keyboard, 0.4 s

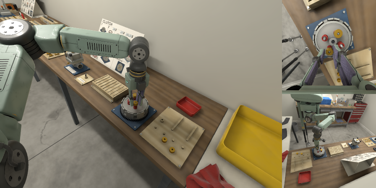R 10 441 448, 0 100 0, 89 0 45, 25. Base. Camera 547, 5 66 75, 100 -8 0

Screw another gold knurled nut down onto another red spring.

> w2 e25 x9
